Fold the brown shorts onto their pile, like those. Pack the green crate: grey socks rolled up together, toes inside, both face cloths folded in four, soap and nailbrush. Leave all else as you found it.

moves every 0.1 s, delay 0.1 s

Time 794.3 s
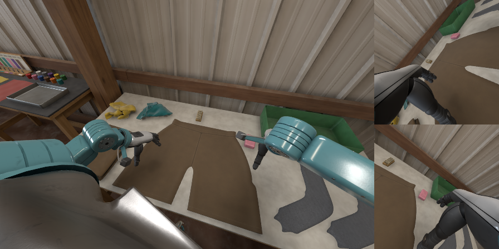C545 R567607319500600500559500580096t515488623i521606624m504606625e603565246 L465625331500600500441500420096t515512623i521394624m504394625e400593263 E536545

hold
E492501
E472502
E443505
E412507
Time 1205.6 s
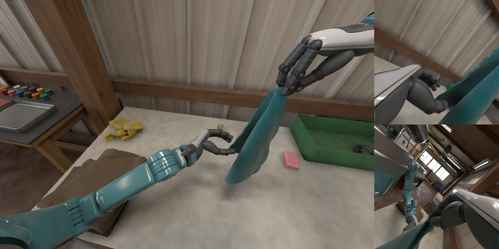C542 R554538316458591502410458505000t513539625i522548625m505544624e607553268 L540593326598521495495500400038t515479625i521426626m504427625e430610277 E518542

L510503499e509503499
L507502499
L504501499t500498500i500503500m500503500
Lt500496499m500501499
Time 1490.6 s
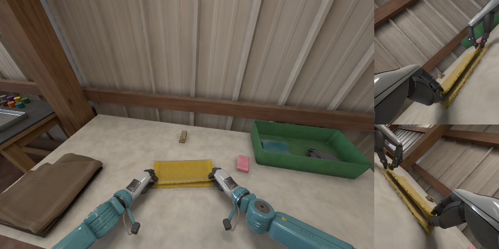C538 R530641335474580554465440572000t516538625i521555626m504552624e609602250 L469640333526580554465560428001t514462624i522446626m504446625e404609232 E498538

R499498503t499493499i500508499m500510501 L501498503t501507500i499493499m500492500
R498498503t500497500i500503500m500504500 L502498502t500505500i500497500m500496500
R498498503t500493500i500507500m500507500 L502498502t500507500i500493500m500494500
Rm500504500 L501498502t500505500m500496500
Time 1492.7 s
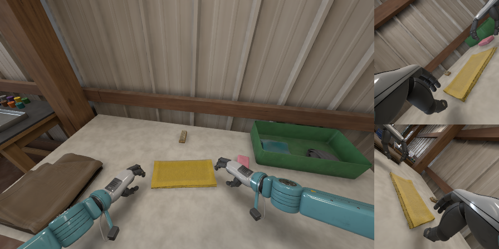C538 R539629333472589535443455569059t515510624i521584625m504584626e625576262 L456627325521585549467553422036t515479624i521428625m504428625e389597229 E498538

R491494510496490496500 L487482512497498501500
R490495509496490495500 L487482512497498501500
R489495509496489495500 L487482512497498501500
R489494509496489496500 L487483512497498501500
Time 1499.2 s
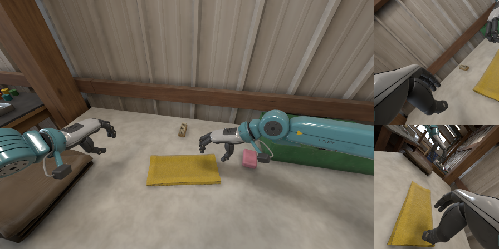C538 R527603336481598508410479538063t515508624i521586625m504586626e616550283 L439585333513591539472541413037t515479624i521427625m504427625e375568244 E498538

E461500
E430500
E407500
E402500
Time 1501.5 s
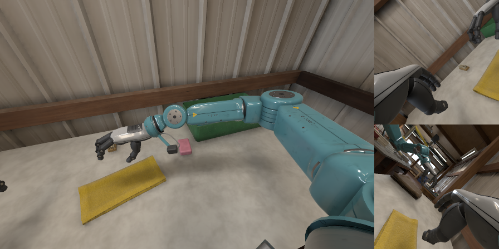C538 R445585320441579488423439479063t515508624i521586625m504586626e563555333 L396585287492591540519541411037t515479624i521427625m504427625e384568177 E468538

R461462491497506524500e477516498
R463465497497511522500
R465470504496516518500e475520495
R468478509495519514500e474522493
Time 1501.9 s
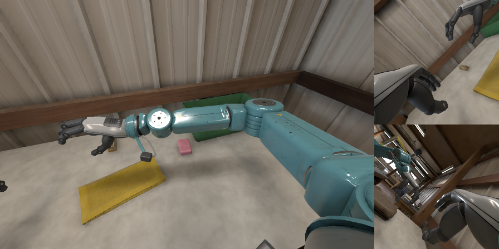C538 R428570318418557495443418492063t515508624i521586625m504586626e552562332 L396585287492591540519541411037t515479624i521427625m504427625e384569177 E468538

R472489514494522507500e473523491
R477501516495523500500e474523489
R483510515498520493500e476521489
R488509513503516489500e479515490
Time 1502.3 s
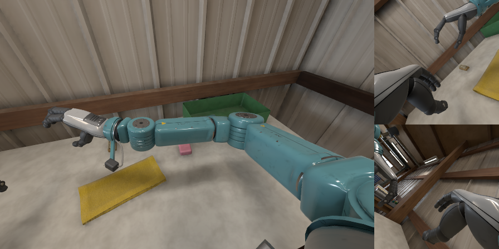C538 R418569325419556517446417514063t515508624i521586625m504586626e542571328 L396585287492591540519541411037t515479624i521427625m504427625e384569177 E468538

R493505512507511487500e482510492
R496501511510507485500e484507493
R498502508511504484500e485506493
R499504503511500483500e485506492
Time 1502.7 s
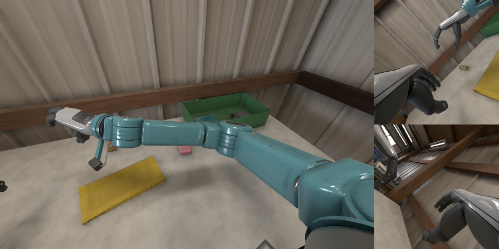C538 R417571330435568533431428512063t515508624i521586625m504586626e535574324 L396585287492591540519541411037t515479624i521427625m504427625e384568177 E468538

R501508501509497482500e486506492
R505515504507496479500e488506492
R512525510504496476500e490507493
R519535514500495473500e492508493
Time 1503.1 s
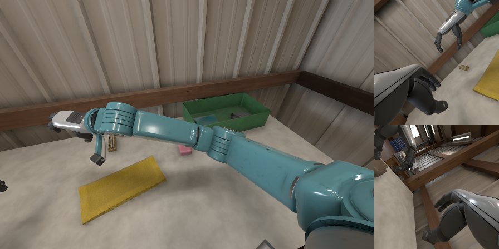C538 R420578332455581537413451502063t515508624i521586625m504586626e530577321 L396585287492591540519541411037t515479624i521427625m504427625e384569177 E468538

R525542512496492472500e494509493
R527540505493488474500e495509493
R527536498492484477500e496508493
R526530493491481481500e496507493
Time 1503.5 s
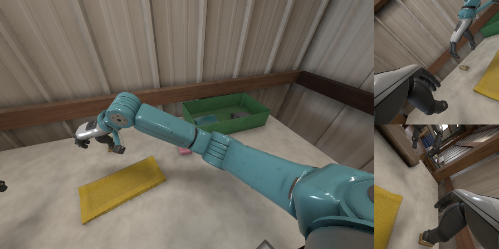C538 R432595334484595525402486489063t515508624i521586625m504586626e528581318 L396585287492591540519541411037t515479624i521427625m504427625e384568177 E468538

R524524489491480485500e496506494
R522519487491480489500e497506495
R519514487491481492500e497505495
R516510488492483495500e497504496
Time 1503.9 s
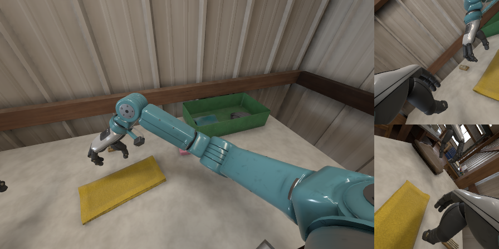C538 R442603329495599509408499462063t515508624i521586625m504586626e527584316 L396585287492591540519541411037t515479624i521427625m504427625e384569177 E468538

R513507489493486497500e498504497
R510505491494489498500e498503498
R507503494495492499500e498501498
R504501496497495499500
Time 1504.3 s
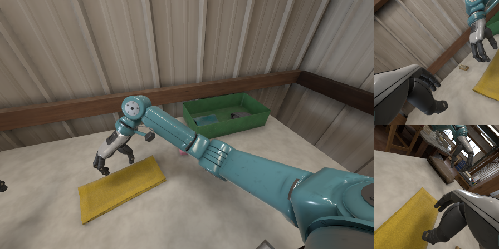C538 R446606324497600499416498446063t515508624i521586625m504586626e526585315 L396585287492591540519541411037t515479624i521427625m504427625e384568177 E468538

hold
R501501500500499500500
hold
R500500500
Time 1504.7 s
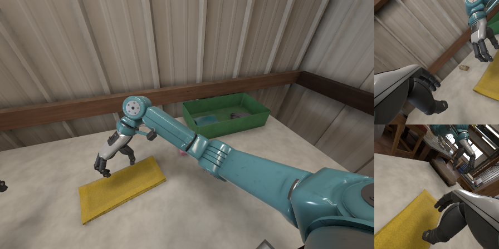C538 R447606324498600498417497444063t515508624i521586625m504586626e526585315 L396585287492591540519541411037t515479624i521427625m504427625e384569177 E468538

hold
hold
R500503500
R500506500e504500502
R500512499500501500500e507501503
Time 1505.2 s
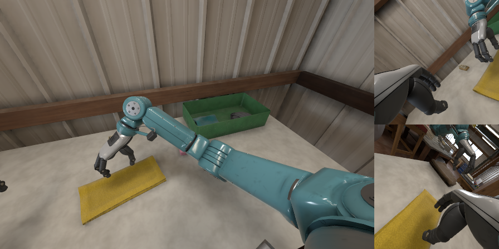C538 R447607324498600498417497444063t515508624i521586625m504586626e527585315 L396585287492591540519541411037t515479624i521427625m504427625e384569177 E468538

R499517499e507504501
R499522498500501500500
R499524498500501500500
R500523498500502500500
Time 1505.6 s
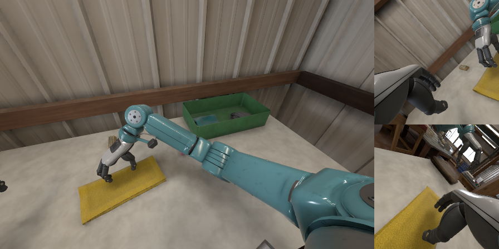C538 R447614323498600498416497446063t515508624i521586625m504586626e528586315 L396585287492591540519541411037t515479624i521427625m504427625e384568177 E468538

R500520498
R500514499
R499509499
hold
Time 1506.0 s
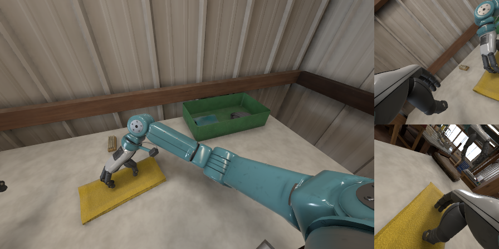C538 R446622323498600498415497447063t515508624i521586625m504586626e530590312 L396585287492591540519541411037t515479624i521427625m504427625e384568177 E468538

R500501500
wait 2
R500501500
R500504500
R500506500
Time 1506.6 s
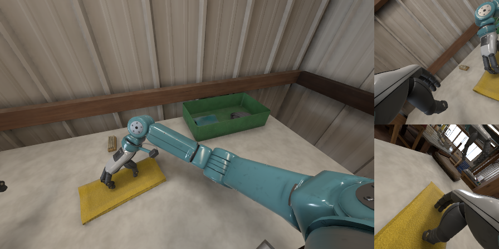C538 R446622323498600498415497447063t515508624i521586625m504586626e530590312 L396585287492591540519541411037t515479624i521427625m504427625e384568177 E468538

R499506500
R500506500
hold
hold
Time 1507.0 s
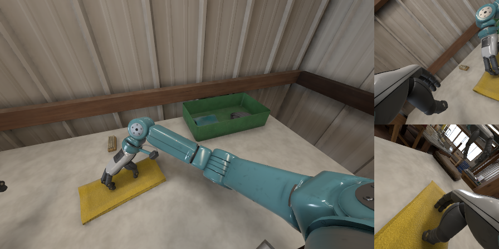C538 R446624323498600499415497447064t515507624i521586625m504586625e530591312 L396585287492591540519541411037t515479624i521427625m504427625e384568177 E468538

R500503500
Rt500504500i500498500m500499500
Rt500509500i500494500m500497500
Rt501514499i499491500m500496499
Rt501515499i499491500m500495499
Rt501513499i500491500m500495500
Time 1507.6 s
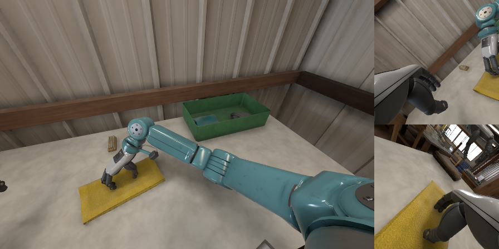C538 R446624323498600499415497447051t515515624i521580625m504583625e529591312 L396585287492591540519541411037t515479624i521427625m504427625e384569177 E468538

R501502500m500495500
Rm500495500
R501503500t500501500m500496500
hold
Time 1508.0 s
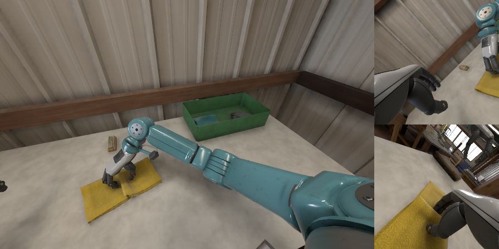C538 R446624323498600499415497447036t516525623i521574625m504577625e530591312 L396585287492591540519541411037t515479624i521427625m504427625e384568177 E468538

Rt500497501i500501500m500499501
Rt499495501i500501500m500499501
Rt499494501m500498500
Rt500498501m500499500
R501504501t500504500i500497500m500498500
Rt501510498i500494499m500497499
R501503501t501513498i500491499m500495499
Rt501511498
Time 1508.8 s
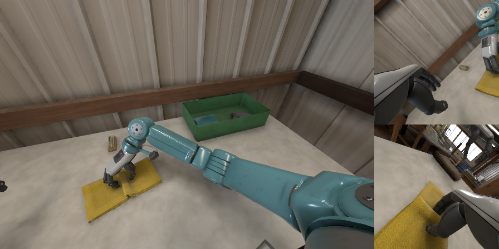C538 R446624323497600499415497447030t516527623i521571625m504573625e529591312 L396585287492591540519541411037t515479624i521427625m504427625e384569177 E468538

Rt500508498i500494499m500496499
Rt500506499i500494499m500496500
Rt500505499
R501503500m500497500
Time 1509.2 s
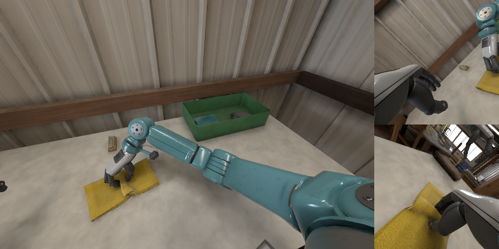C538 R446624323497600499415497447016t516535622i521565624m504568624e530591312 L396585287492591540519541411037t515479624i521427625m504427625e384568177 E468538

Rt500505499i500495499m500497500
R501503500
Rt500506499m500497500
Ri500495499m500497499
Rm500497499
Rt500506498m500496499
R501504500t500507498i499495499
hold
R501503500
Ri500494499m500497500
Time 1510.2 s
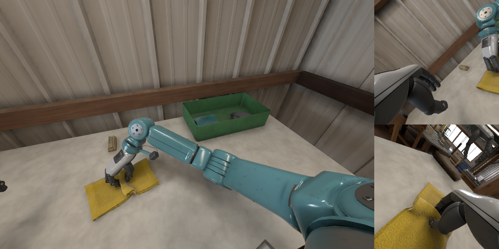C538 R446624322497600498415497447011t516537623i521562625m504564624e530591312 L396585287492591540519541411037t515479624i521427625m504427625e384568177 E468538

Rt501507498
hold
Rt501508498i500494498m500497499
hold
hold
Rt501509497i500494498
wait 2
R501500501
R501494500
R501485500
R500476500
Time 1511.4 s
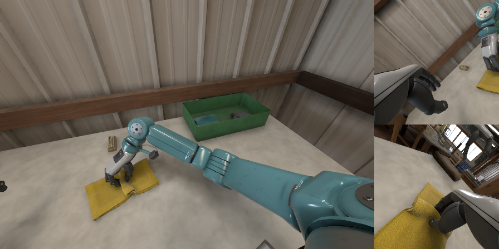C538 R446622322498600498415497447009t516538623i521561624m504562624e530590312 L396585287492591540519541411037t515479624i521427625m504427625e384568177 E468538

R500468500m500498500
R500464500
R500462501
R501462501500500499500i499494498e499478514
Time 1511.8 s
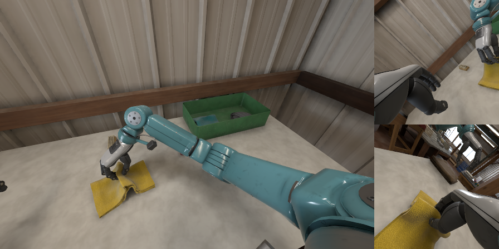C538 R446609323498600499415497447008t516538623i521561624m504562624e528585316 L396585287492591540519541411037t515479624i521427625m504427625e384568177 E468538

R502463501m500498499e502474517
R504463502500501500500e505474517
R509465504500503500500e508480513
R515469506500506500500
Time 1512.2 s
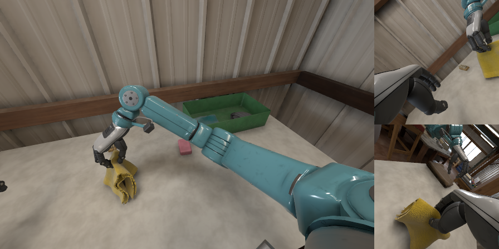C538 R448593323498600499415498448008t516538623i521561624m504561624e529575322 L396585287492591540519541411037t515479624i521427625m504427625e384568177 E468538

R523477509500510501500
R529484512500513501500
R533490514499515501500
R534493514499516501500
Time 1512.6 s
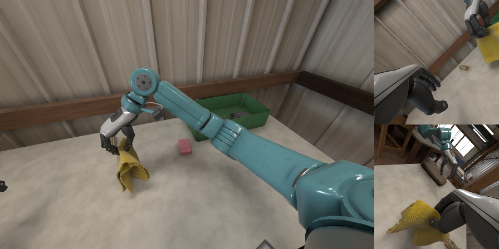C538 R458584327497600500408497462008t515538623i521561624m504561624e540575326 L396585287492591540519541411037t515479624i521427625m504427625e384568177 E468538

R535495514500516502500
R535495514500516501500
R535495514499517501500
R534495514499517501500
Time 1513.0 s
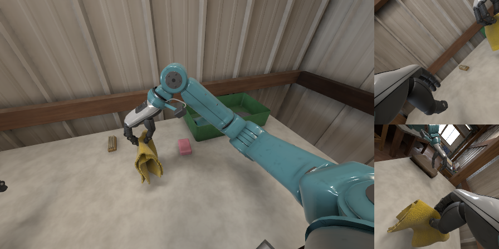C538 R472582333495600500401495484008t515538623i521560624m504561624e555577326 L396585287492591540519541411037t515479624i521427625m504427625e384568177 E468538

R534496514500517501500
R535496515500516501500
R534497515500517501500
R533498515500517501500
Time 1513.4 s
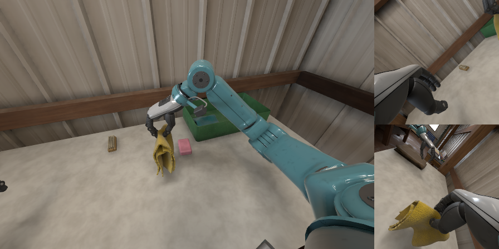C538 R487580339493600501401492509007t514538622i521560624m504561624e570578324 L396585287492591540519541411037t515479624i521427625m504427625e384568177 E468538

R532498516500518500500
R532499516500518500500
R531500516500517500500
R530500516500517500500
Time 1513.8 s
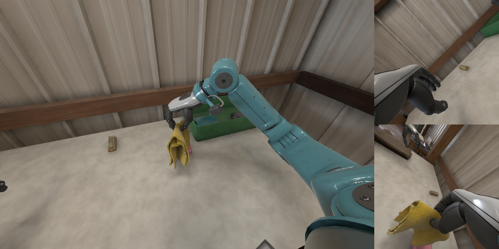C538 R500580346492600504406492534007t514538622i521560624m504561624e583577321 L396585287492591540519541411037t515479624i521427625m504427625e384568177 E468538

R529500517500518500500
R529501517501518500500
R529501516501518500500t502507498
R529501516500518500500
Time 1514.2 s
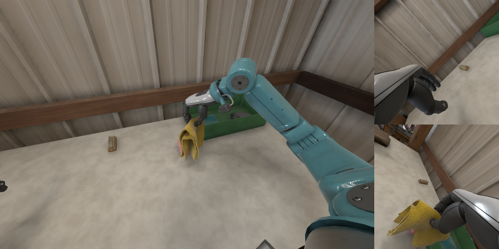C538 R513580353493600506418491557007t514538622i521560624m504561624e593574317 L396585287492591540519541411037t515479624i521427625m504427625e384568177 E468538

R528501517500517500500
R528501517501517500500i500494499
R529501517501518500500
R529502516500518500500t503508498
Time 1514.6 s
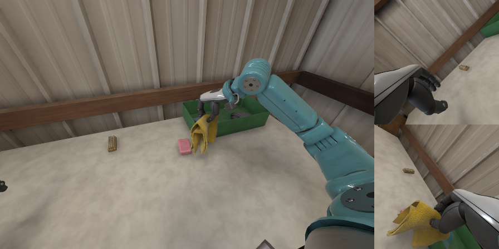C538 R525580360494600508435490575007t513538623i521559624m504561624e601572312 L396585287492591540519541411037t515479624i521427625m504427625e384568177 E468538

R528502516500518500500m500497499
R528501516501517500500i500494498e509500492
R526501515501516500500t503509497e507500494
R522501513500514500500
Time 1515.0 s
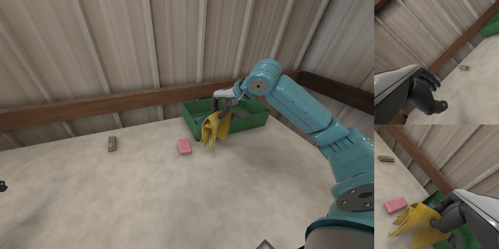C538 R537581367496599510456489589007t513538623i521559625m504561624e605571309 L396585287492591540519541411037t515479624i521427625m504427625e384569177 E468538

R515501510500510500500
R509500506500506500500
R505500502500503499500
hold
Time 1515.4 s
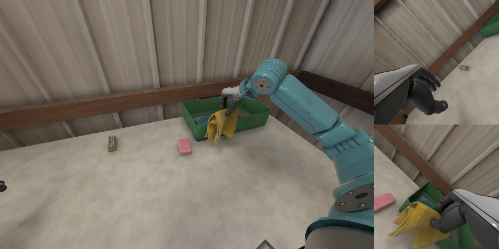C538 R542581371497599510468489594007t513538623i521559625m504561624e606570309 L396585287492591540519541411037t515479624i521427625m504427625e384568177 E468538

hold
hold
hold
hold
